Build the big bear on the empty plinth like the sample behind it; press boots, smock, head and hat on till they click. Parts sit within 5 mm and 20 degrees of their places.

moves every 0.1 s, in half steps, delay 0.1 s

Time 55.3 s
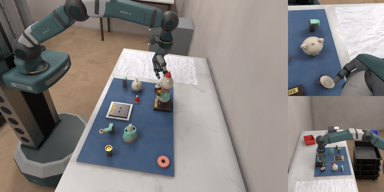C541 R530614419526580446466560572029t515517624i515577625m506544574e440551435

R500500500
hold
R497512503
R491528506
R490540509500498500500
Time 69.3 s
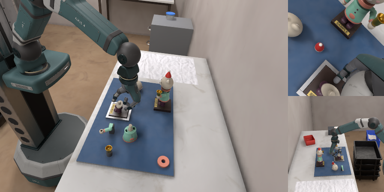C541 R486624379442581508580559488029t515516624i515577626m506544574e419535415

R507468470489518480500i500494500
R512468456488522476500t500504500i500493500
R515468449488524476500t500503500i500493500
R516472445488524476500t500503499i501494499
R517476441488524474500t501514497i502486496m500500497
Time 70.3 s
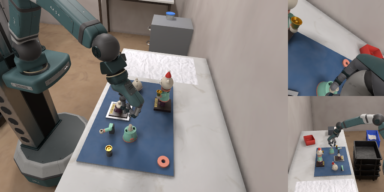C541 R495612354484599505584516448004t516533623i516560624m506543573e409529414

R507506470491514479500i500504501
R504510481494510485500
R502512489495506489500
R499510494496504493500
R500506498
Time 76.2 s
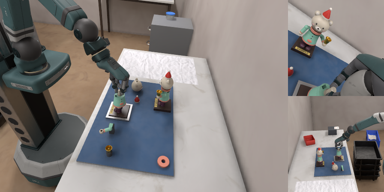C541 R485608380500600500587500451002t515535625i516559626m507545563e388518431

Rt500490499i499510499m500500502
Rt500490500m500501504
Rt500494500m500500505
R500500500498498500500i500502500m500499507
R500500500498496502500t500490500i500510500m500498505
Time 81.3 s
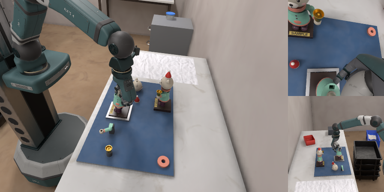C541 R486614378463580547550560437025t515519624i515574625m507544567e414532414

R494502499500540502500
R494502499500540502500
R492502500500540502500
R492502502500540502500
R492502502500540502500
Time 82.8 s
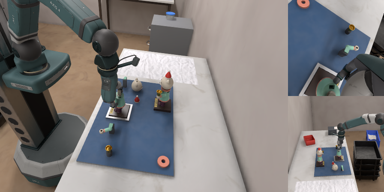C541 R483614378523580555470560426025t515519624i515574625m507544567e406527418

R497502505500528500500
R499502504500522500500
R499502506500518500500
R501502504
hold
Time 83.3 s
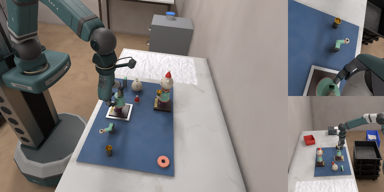C541 R483614378536580548453560435025t515519624i515574625m507544567e404525419

hold
R501502504500506500500t501504499i500493499m500500501
R501502504500510500500m500500502
R501502504500510500500
R501502504500510500500m500500502
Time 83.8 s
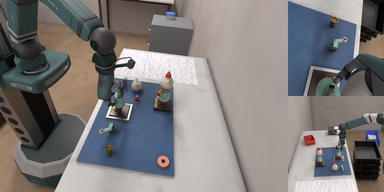C541 R483614378538580547450560438024t515520624i515574625m507544568e404525420

R501506504
R500512502
R500516502t500503500m500500501
R502520502
R502522502500502502500t500507500i501496500
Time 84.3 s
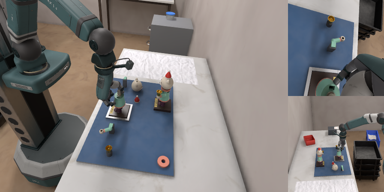C541 R482615378541580545447560440025t515517624i515572625m507544570e404525420

R502526502
R502528502
R503530503
R503530503
hold
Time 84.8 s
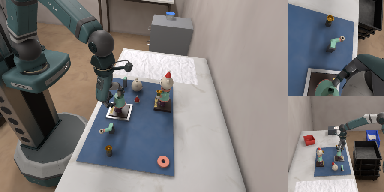C541 R482616377541580544447560441031t515510624i516569624m507544570e404525419

hold
hold
R506516507
R506508507
R506502507500498502500
R506498507t501510500
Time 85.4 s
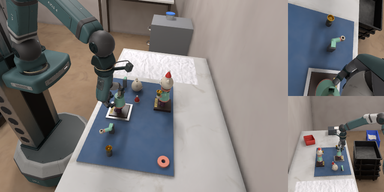C541 R482616378541580544447560441032t515511624i516572625m507544570e404525419

Rt500501500i500497500
R503502503t499495500i500498500
Rt499492500i500500499
Rt500492500i500502500
Rt500494500i500512500m500500502
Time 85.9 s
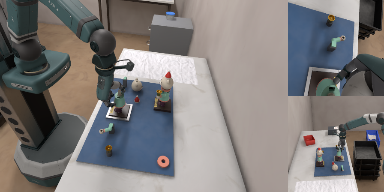C541 R483616378540580545447560440036t514508624i515575625m507544570e404525419

Rt501500500i500513500m500500503
Rt501503500i500512499m500500503
R500498500i500503500
R497480503500494500500i500498500m500500501
R493462506500486498500t500506500i500492500m500500501
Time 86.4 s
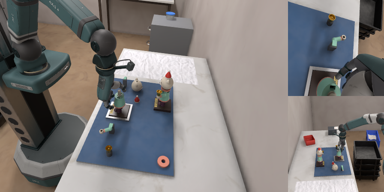C541 R483615379540580545447560440043t515507624i515588625m506544573e404525420

R481454515498478498500t500512500i500487500
R469456526498470498500i500487500
R463462535498464498500t500510500i500488500
R462470541498462498500t500508500i500496500
R467480543498462498500t500507500i500496500
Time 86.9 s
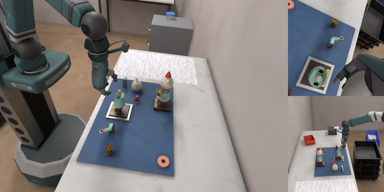C541 R476605385529580552465560428022t515520624i515571625m507544574e396521425

R471488546498462498500t500502500i500497500
R478494546498460498500t500499500i500500501
R482496545498460498500t501507499i501493499m500500499
R489498543498462498500t500502500i500498500m499500500
R493502543498462498500t501510498i501489498m500500499
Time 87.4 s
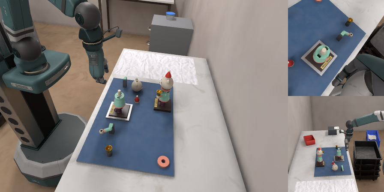C541 R469602397511581558494558419013t515527624i516567625m507544574e387518432

R500504543498462500500t499499500i499502500m500500501
R506506542498462500500
R509508541498462498500i499505501
R511508540498462498500
R517510539498462498500
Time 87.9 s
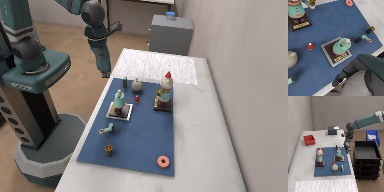C541 R469604408491582556523557421013t515527624i515567625m506544575e385517434

R521512538498462498500
R525514537498462498500
R527514539498462498500
R531516538497462497500
R535520535497462497500
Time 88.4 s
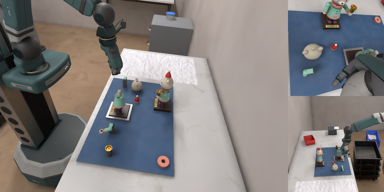C541 R474607418474584548549554432014t515527624i515567625m506544575e390518435

R539522534498462498500
R541524534498462498500
R538526530497464497500
R534526525497468497500
R529526520498472498500
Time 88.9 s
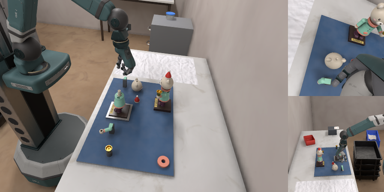C541 R484613425461586534571551451014t515527624i515567625m506544575e399521435

R524524513498476498500
R512522509498482498500
R505518505498488498500
R502510502
hold
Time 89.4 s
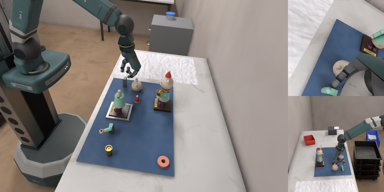C541 R488619428456587525579550464014t515527624i515567625m506544575e406523435

R500500500500500500500
hold
R500502500
R500512500
R500526500
R500528500
R500522500
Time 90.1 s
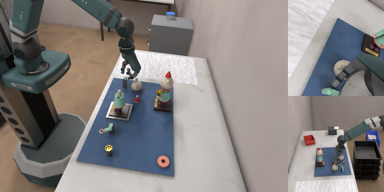C541 R488622428456587525579550464014t515527624i515567625m506544575e407524435

hold
hold
R500500500
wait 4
Rt500504500i500495500
hold
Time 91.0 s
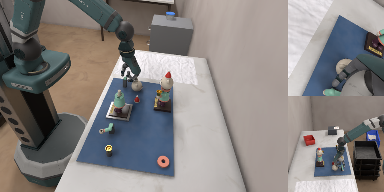C541 R488625428456587525579550464014t515527624i515567625m506544575e408525434

Rt500504500i500494500
Rt500503500i500494500
Rt500503500i501494500
Ri501494500
Rt500499500i500498499
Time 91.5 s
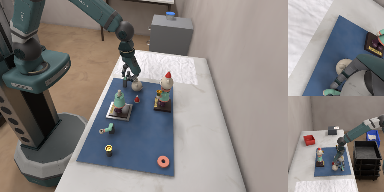C541 R488625428456587525579550464005t515532624i516560626m506544575e408525434

Rt501503499i501495498m500500499
Rt501508498i501492497m500500497
Rt501510497i501491497
R500498500m500500497
R500494500m500500497
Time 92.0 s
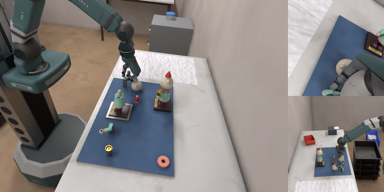C541 R488625428456587525579550464003t515532624i516557625m506544572e408525434

R500488500t501509498i502491497m500500497
R500486500m500500497
R500478498m500500497
R500466498m500500497
R499448496500498500500t501509497m500500497
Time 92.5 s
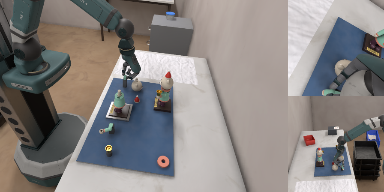C541 R488622428457587525579550464003t515533624i517557625m506544568e407524435

R499430488
R501422467m500500497
R499426443498500502500
R498446420499502504500
R498474402499506504500
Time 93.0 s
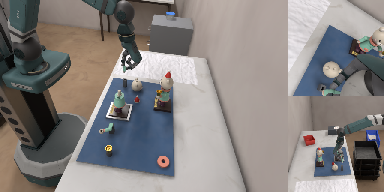C541 R488604421456587524579550464002t515533624i517557625m507544564e402522434

R499502398498506502500
R498518402498506502500
R499528414
R498530429
R498528447500500502500
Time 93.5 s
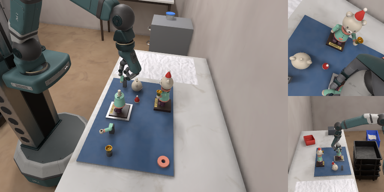C541 R487604397455586525576552460002t515533624i517557625m507544563e407525425

R498522464500498502500
R499516480
R500506492t502509498m500501499
R500502498500498500500
hold
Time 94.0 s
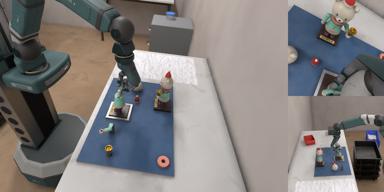C541 R487609388454585525575553460003t515533624i517557625m507544563e410528421

hold
hold
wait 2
R500500500500504500500
R500500498502508502500
R501500496503508503500
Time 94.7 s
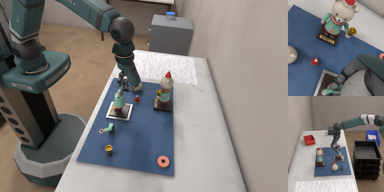C541 R487609388454585525575553460003t516533624i517557625m507545562e410528421

R501502496503508503500
hold
R500502500
R500504500
R500504500
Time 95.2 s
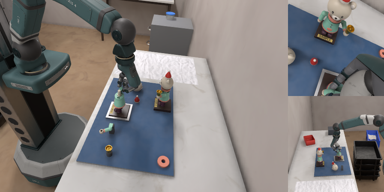C541 R487610388453584529572555457003t516533624i517557625m507545562e411529420

R500502500
R500502500
hold
Rt502510497
R502500502
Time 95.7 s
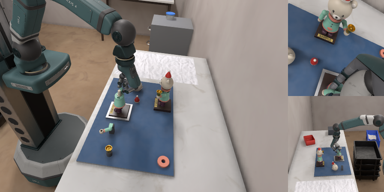C541 R487610387453584529572555457003t516533624i517557625m507545562e412529420

hold
R500502500
R498502500500500498500
R498502500
R500502500499502496500
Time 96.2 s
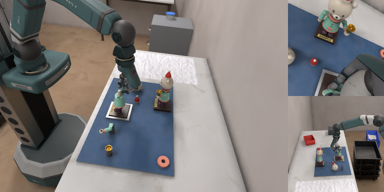C541 R487611388454584528572554457003t516533624i517557625m507545562e412529420

R500502500
hold
hold
hold
R500504500
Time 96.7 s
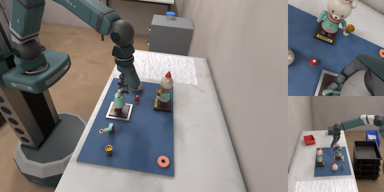C541 R487611388455585528573553456003t516533624i517557625m507545562e411528421

R498508500
R498510500
R498508500t501507498i500493498
Rt500502499i500498499
R500502500t500499500i500501500
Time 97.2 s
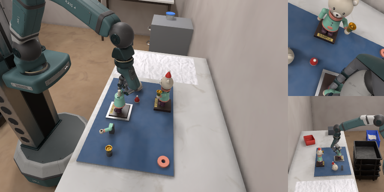C541 R487613388455585528573553456003t516533624i516558625m507545562e411528421

Rt500497500i500503500
Rt500495500i500505500
Rt500492500i500509500m500499505
Rt499496500i499507500m500499504
Rm500499508
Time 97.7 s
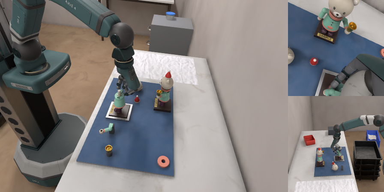C541 R487613388455585528573553456013t516526624i516565625m507544565e411528421

R500496500t499500500i499502500m500499507
R502476498
R505456493500502502500
R511450469502510502500m500501502
R521458442503518503500
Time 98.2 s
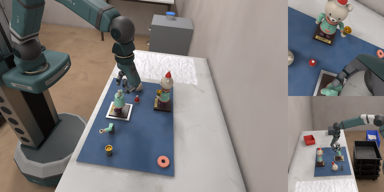C541 R487607386455585529572553455015t515526624i515568625m507543573e411528421

R519476414503524503500
R509494397503528505500
R489512392503530503500
R474526397503532503500
R457534411503530503500
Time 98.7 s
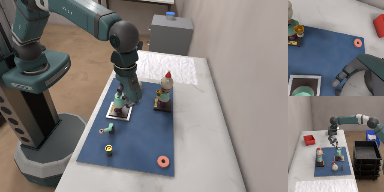C541 R489604363461582542557557441016t515526624i515568625m507544574e418537409

R450542425503526503500
R453546445502522502500
R461546464502516502500
R473542480500510502500
R486534491500506500500
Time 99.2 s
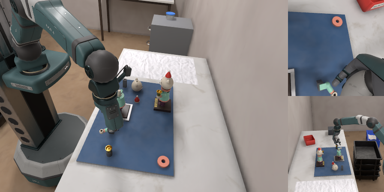C541 R478615348468580551542560432016t515526624i515568625m507544574e416541399

R495518497500504500500
R498506500
hold
hold
R502510500
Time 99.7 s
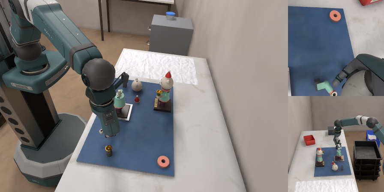C541 R477619347469580552541560431016t515526624i515568625m507544574e415541398

R502522500
R500524500
R500520500i500499500
R500516500t500504499i500495499
R500514500t500503500i500497500
